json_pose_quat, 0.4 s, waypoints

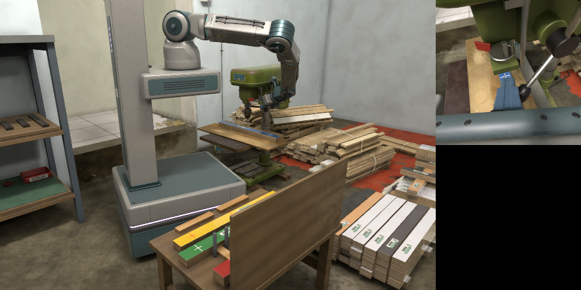R 529 134 470, -7 83 -55, 100 8 0, 0. Base. Camera -359 -1254 831, 39 86 -33, 91 -42 -1
{"arm": {"position": [0.529, 0.134, 0.470], "rotation": [0.350, -0.597, -0.647, -0.321], "gripper": 0.000}, "base": [0.000, 0.000, 0.000]}

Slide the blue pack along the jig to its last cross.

{"arm": {"position": [0.539, 0.079, 0.458], "rotation": [0.305, -0.663, -0.608, -0.313], "gripper": 0.001}, "base": [0.000, 0.000, -0.002]}
